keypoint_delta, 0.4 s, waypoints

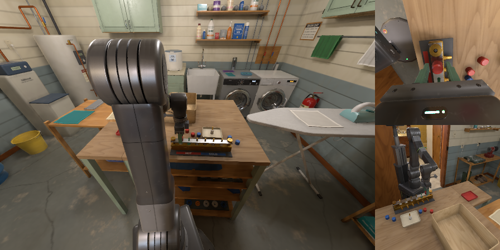R -38 470 527, 0 100 0, 5 0 100, 42. Base. Camera 1415, 0 58 81, 100 0 0

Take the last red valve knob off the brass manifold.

R500500500502500541498500458 B500500500
